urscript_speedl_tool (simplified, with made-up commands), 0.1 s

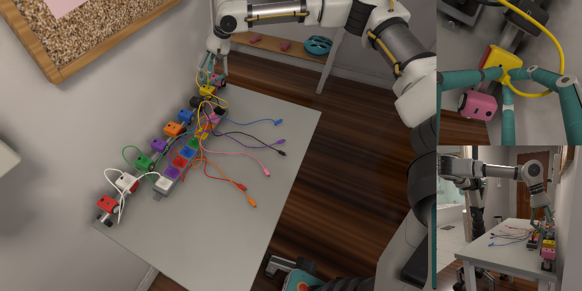R -68 580 779, -31 95 6, -82 -30 48, 1, tips 0 -15 197, 4 1 199, -2 -1 200. Base. Camera 681, -3 79 62, 100 4 0

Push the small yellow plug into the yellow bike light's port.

speedl(in_tool([-0.004, -0.006, 0.017, 0.00, 0.00, 0.00]), a=5)
rq_move(175)
set_thumb([0.000, 0.000, 0.000])
set_index([0.000, 0.000, 0.000])
set_middle([0.000, 0.000, 0.000])
set_base([0.000, 0.000, 0.00])
